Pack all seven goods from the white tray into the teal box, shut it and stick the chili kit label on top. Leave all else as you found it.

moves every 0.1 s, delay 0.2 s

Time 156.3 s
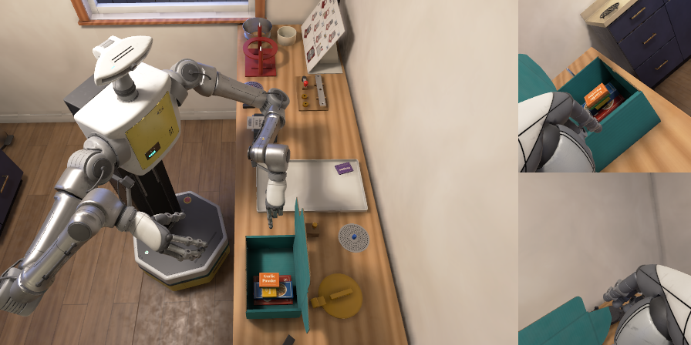C556 R455714349571562534553486416104t509490633i525612635m507613635r489613631e344735316 L512799410502600497505503600073t509510633i517389635m507453580r489456571e514770518

L528507546500498497500
L533508542500497497500
L538509537499496496500
L542509531499496496500
L544509527499495496500
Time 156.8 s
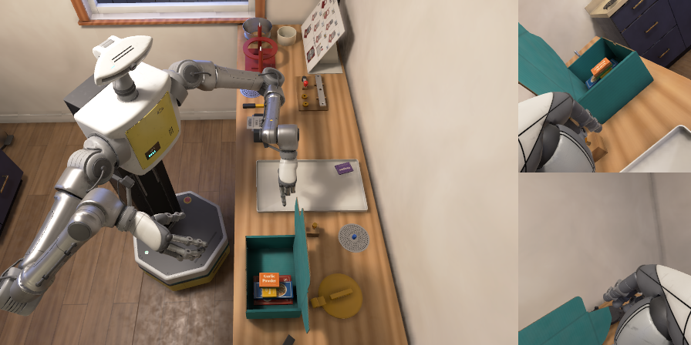C556 R455714349571562534552486416104t509490633i525612635m507613635r489613631e344735316 L526803434507600496502504600073t509510633i517389635m507453580r489456571e510766544

L546509522499494495500
L547509520499494495500
L548509518499494495500
L548509518498493495500
L548509518498493494500
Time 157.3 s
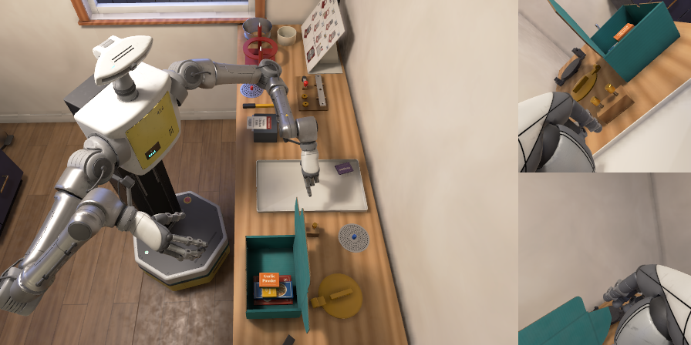C556 R455714349571562534552486416104t509490633i525612635m507613635r489613631e344735316 L552808446514599495493506600073t509510633i517389635m507453580r489456571e508762553

L548509518499493494500
L548509517499494495500
L548509517499494495500
L547509517498494494500
L542508515498494495500
